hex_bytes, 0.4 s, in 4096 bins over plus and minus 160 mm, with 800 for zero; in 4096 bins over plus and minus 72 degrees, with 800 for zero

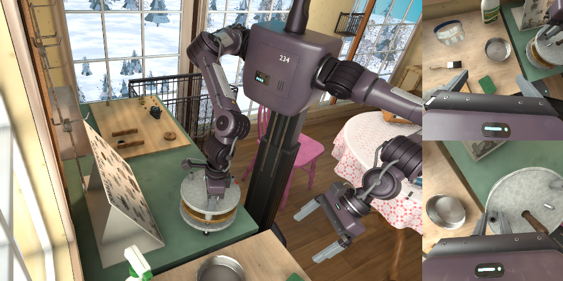R 74 680 637, -1 100 0, -8 0 100, 26. L 303 577 456, -56 83 -8, -13 0 99, 110. Base. Camera 836, 6 57 82, 99 -11 0

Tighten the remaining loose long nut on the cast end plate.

7FE8028038017F9275C34800800800800800800000800800800
